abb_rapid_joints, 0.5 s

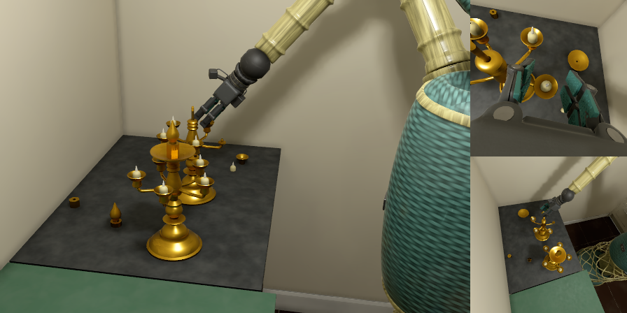R joints 151 22 8 117 65 13 94, 792 -272 232, 63 7 -77, 10 -100 -1, 58. Torso joints 582. Camera 98 1031 772, 38 -83 -42, -90 -43 3
MoveAbsJ [151.2,21.8,7.5,117.5,64.6,12.5,94.5], vmax, fine, tool0;
g_MoveTo 57.5;
Set_torso [582.1];

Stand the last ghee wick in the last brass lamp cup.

MoveAbsJ [155.8,21.9,0.5,119.3,61.9,0.3,86.2], vmax, fine, tool0;
g_MoveTo 51.4;
